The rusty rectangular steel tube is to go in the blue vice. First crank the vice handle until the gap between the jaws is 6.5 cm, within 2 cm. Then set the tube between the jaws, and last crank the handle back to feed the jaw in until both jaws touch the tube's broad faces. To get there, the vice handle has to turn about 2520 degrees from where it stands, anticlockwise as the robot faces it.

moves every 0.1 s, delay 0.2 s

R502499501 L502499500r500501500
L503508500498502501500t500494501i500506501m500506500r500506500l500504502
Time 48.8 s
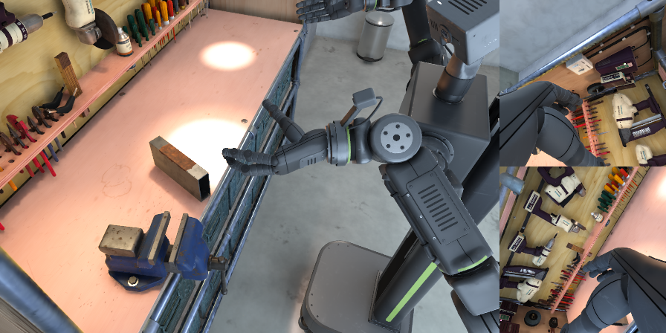C547 R539587460423495436440542568081t513490603i518589604m503590605r489590602l476588586e620596535 L501588353421493561559464572081t513510603i518411604m503411605r489410602l476412586e590627301

L504521499495504502500t500489501i500511501m500512500r500512500l500509504
R502500500 L506537498492506503500t500488501i500512501m500512500r500512500
L508551497490509503500t500488500i500511500m500512500r500512500
L510561496488510503500t500493500i500503500m500501500r500505500l500505502
L510566497487511504500t501477499i500511500m500506500r500504500l501505502
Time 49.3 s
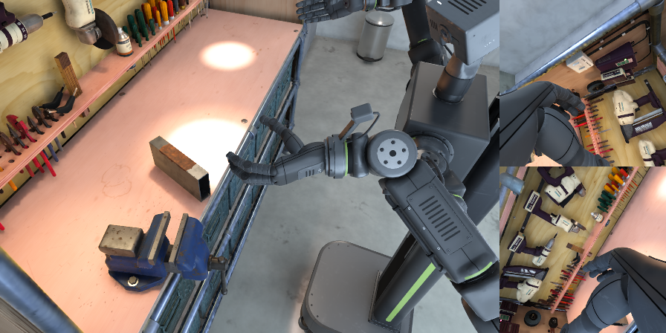C547 R539587460423496436440542568081t513490603i518589604m503590605r489590602l476588586e620596535 L502599352426496567565472571059t513496605i518425606m503425605r490425602l476421590e599631300

L510569497487511504500t500498500i500502500m500503500
L509570498487511504500t501485499i500508500m500506500
L509570498487511503500t499509500i500497500m500501500
L509570499487510503500
L509570500487510503500
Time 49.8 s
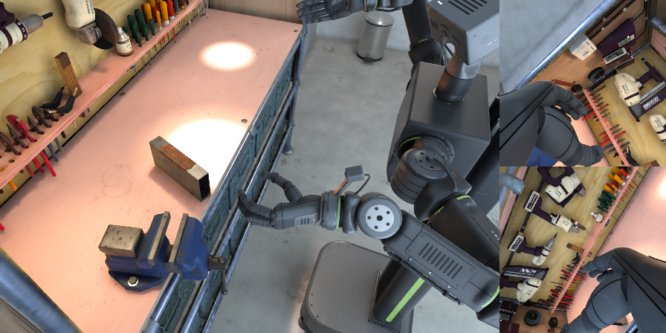C547 R540587460423496436440542569081t513490603i518589604m503590605r489590602l476588586e620596535 L505624351435504576575487565041t513484605i518432606m503429605r490427602l477426592e616641303

L509570501488509503500
L509571501488509502500
L509571501488509502500
L509571502488509502500
L509570502488509502500
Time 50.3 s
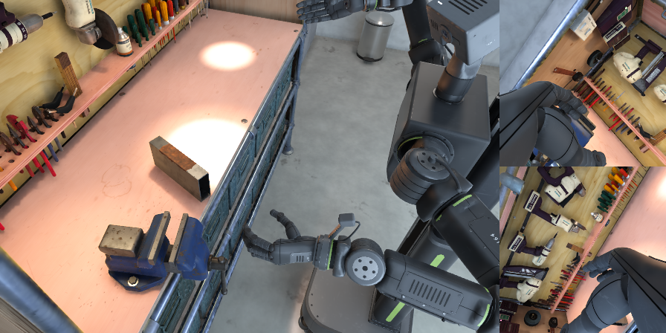C547 R540587460423496436440542569081t513490603i518589604m503590605r489590602l476588586e620596535 L508652351445514582583501556053t512493605i518428606m503428605r490427602l477426592e623648306

L509570502488509502500e494510499
L509570502488508502500e489508497
L509570502488508502500e483504494
L508570502489508502500e477502491
L508568502489507502500e472501490
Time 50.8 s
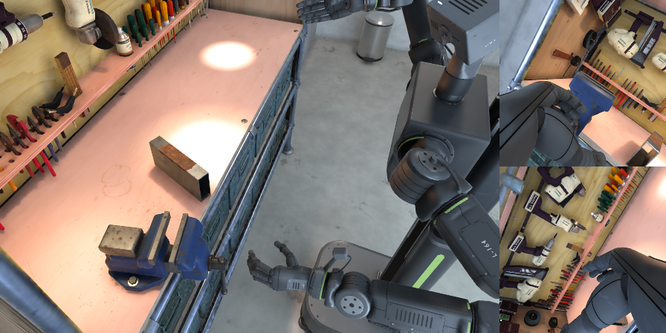C547 R540587460423496436440542569081t513490603i518589604m503590605r489590602l476588586e620597535 L512683352454526585589513544053t512493605i518428606m503428605r490427602l477426592e621653306

L508565502489507502500
L508556502490506502500
L507547501492505501500
L505533501
L503519501497502500500
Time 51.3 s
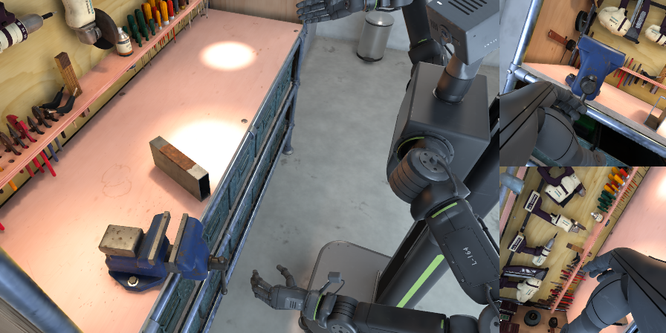C547 R539587460423496436440542569081t513490603i518589604m503590605r489590602l476588586e620597535 L515705352460534585592520535053t512493605i518428606m503428605r490427602l477426592e611655303

L502508501498501500500
hold
hold
hold
hold
hold
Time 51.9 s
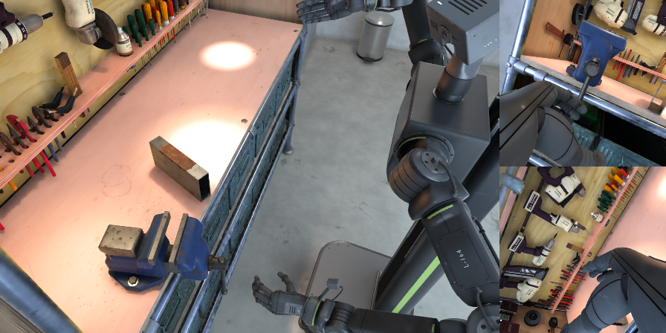C547 R539587460423495436440542569081t513490603i518589604m503590605r489590602l476588586e620597535 L515710352462537585592521533053t512493605i518428606m503428605r490427602l477426592e609657303

hold
L501498501
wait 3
Lt502499500i500498500m500501500l500501500
Lt512487500i500495501m500513500r500514500l498508501
Lt511474500i501481496m499511502r498511502l498518502
Lt509465494i502481496m500518495r499518497l499518501
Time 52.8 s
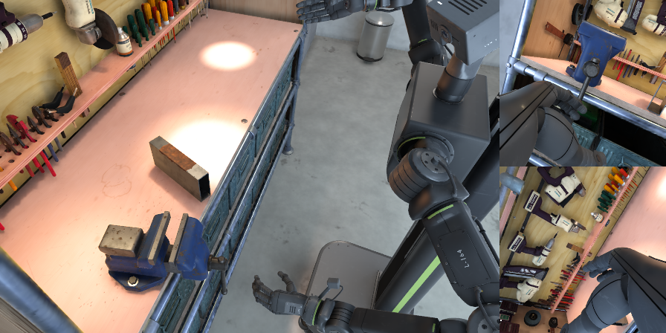C547 R539587460423495436440542569081t513490603i518589604m503590605r489590602l476588586e620597535 L515710353462537585592521533050t515491605i518426606m503431605r490429602l477428592e609657303

Lt504459482i502481494m501517493r500518495l501517499
Lt503461475i502482492m501517493r502517494l504516497
Lt502471474i502485492m501515491r502516492l505515496
Lt501484482i502487492m500514490r502515491l506514494
Lt500493490i501489491m500513489r502514490l506513493
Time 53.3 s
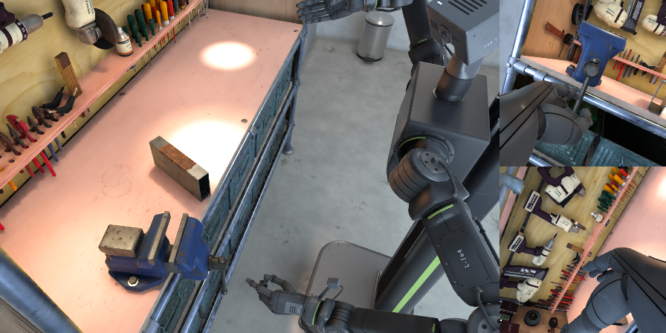C547 R539587460423495436440542569081t513490603i518589604m503590605r489590602l476588586e620597535 L515710353462537585592521533000t525437584i520397597m504456598r490456597l479455591e609657303

Li501490492m500512488r502513489l505512492
Li501491492m500510487r501511488l504512491
Lt501500499i501492491m501509486r502510487l505509491
Lt504500499m500506488r501508487l505503494
Lm500502491r501505489l504502495
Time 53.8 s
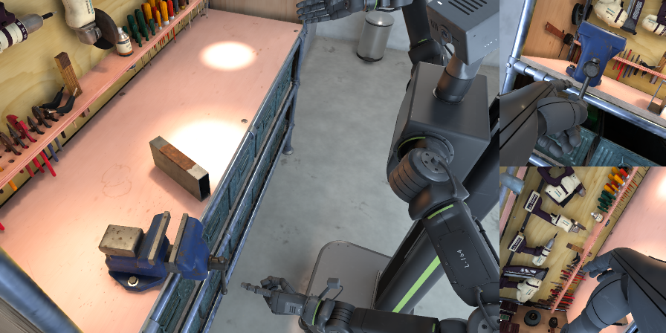C547 R539587460423495436440542569081t513490603i518589604m503590605r489590602l476588586e620597535 L515710353462537585592521533000t526430574i522382585m504475579r492476580l484474579e609657303

Lt501500500i500497496m500500493r500502491l503501495
L500500500t497500501m500499495r500500493l502501495
L491502498500501500500m500498495r500499494l502501495e482494495
L480505496m500498495r500499494l502501495e448476488
L470508495500500500500t499500500i501497496m500498495r499498495l502500495e429471488
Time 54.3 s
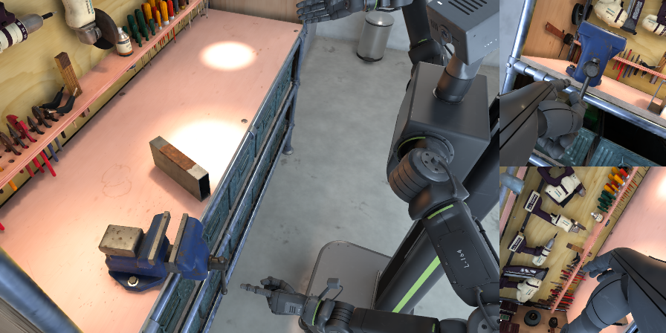C547 R540587460423495436440542569081t513490603i518589604m503590605r489590602l476588586e620596535 L515710352462537585592521533000t526430574i522381583m504476567r493480566l485477571e608657303

L461510498m500497495r499498495l502500495e420472493
L454510505m500497495r499497495l502500495e421483502
L461511516m500497496r500497495l502500495
L476515528i500498497m500497496r500497496l501499495
L492514539m500496496r499497496l501499495
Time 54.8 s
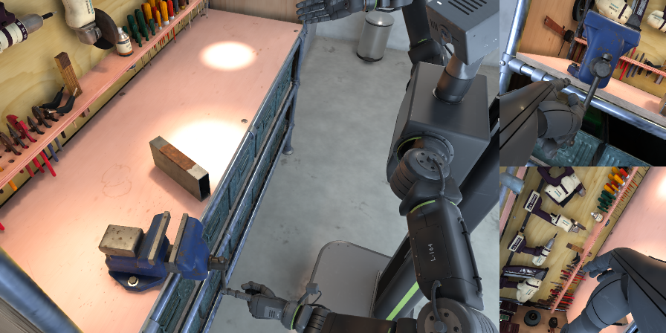C547 R539587460423496436440542569081t513490603i518589604m503590605r489590602l476588586e620596535 L500713353463536585593521532000t526430574i523380582m504472559r493476557l486478564e579647301

L502510548499499500500m500496496r499497496l501499496
L507495553m500497497r499496496l501499495
L509478556i500497496r499496497l500499496
Re500500499 L508458549i503495493m500499499r499497497l500498496e507491497
L506442536i507496493l500498496
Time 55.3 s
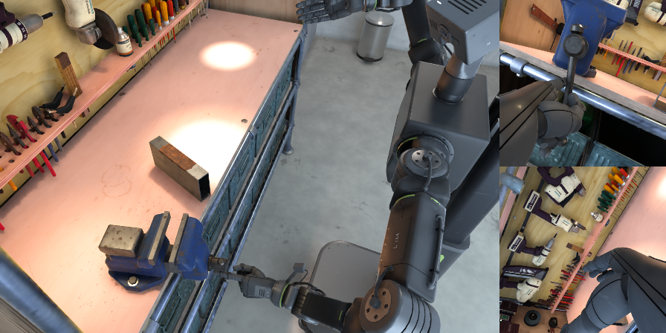C547 R539587459423496436440542569081t513490603i518589604m503590605r489590602l476588586e620596535 L499715370461537584592520534000t526430574i519378580m504467554r492470551l485476557e562646306

L504434512i513496493r500499499l500498496
L501432489i515497493l500498496
L498442465i515497493l500498496
L496458446i514497492l500497496
L494483435i506496492l500497497
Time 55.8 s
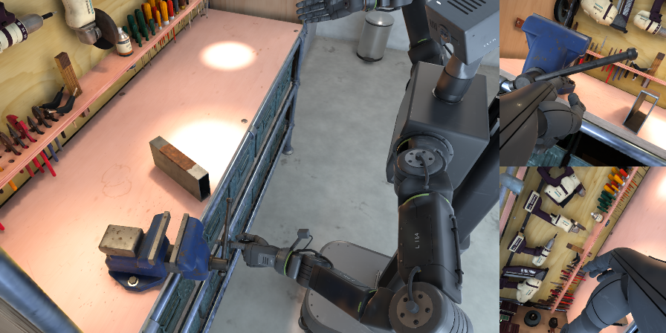C547 R539587460423495436440542569081t513490603i518589604m503590605r489590602l476588586e620596535 L500692373462537585593519532000t526430574i530377577m504466553r492468549l484473551e577639301

L493508432i495495492l499497497
L495533442i486495494l499497497
L497551458i486497496e475511502
L500561482i486499498e459518505
L503563505i486501501e445521510
